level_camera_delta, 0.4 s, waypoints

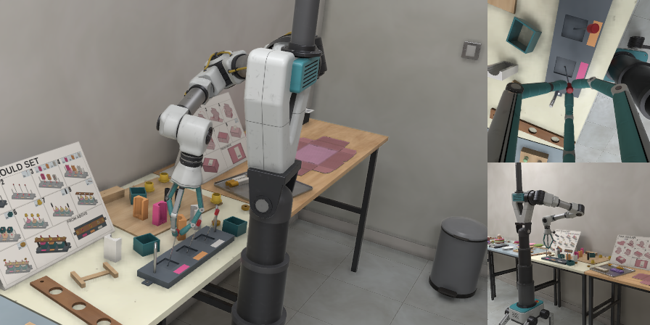R -117 774 1484, -12 99 0, 70 8 -71, 11, tips 0 -10 198, 10 6 199, -12 7 199. Base. Camera 1705, 3 35 94, 100 -9 0

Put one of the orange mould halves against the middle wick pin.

R483475541501492498532t500480501i516509500m484509500 B500500500
